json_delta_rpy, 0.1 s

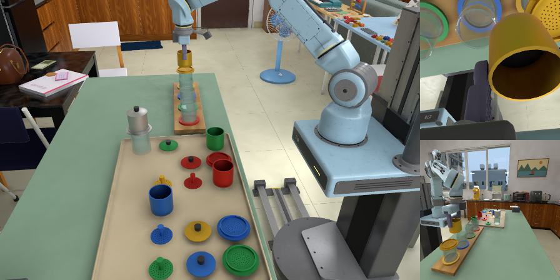R 547 -393 1004, 0 0 -100, -1 -100 0, 57. Base. Camera 587 881 1428, -9 -84 -54, -99 11 0

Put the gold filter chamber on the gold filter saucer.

{"arm": {"position": {"x": -0.6, "y": -16.3, "z": -4.9}, "grip": 0.66}}
